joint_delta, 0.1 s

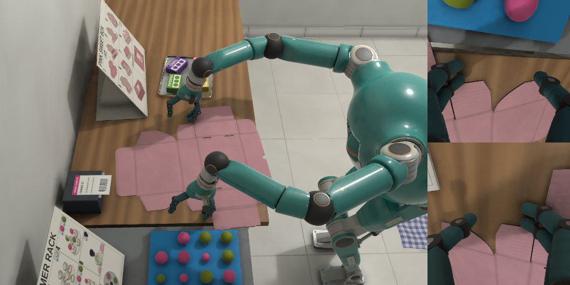R joints 119 45 -73 54 -99 76 29, 756 -159 831, 33 3 -94, -93 -12 -34, 59, tips 0 -39 146, 12 37 147, -12 37 147. L joints 112 61 -67 69 -103 80 40, 725 276 837, 34 4 -94, 93 11 34, 94, tips 0 57 146, 12 -55 146, -12 -55 146. Torso joints 316. Base. Camera 720 1124 2094, -5 -67 -74, -100 4 3

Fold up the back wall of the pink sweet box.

R490516498541494497528501t500500500i500500500m500500500 L488511500532496494520501t500500500i500500500m500500500 B500500500
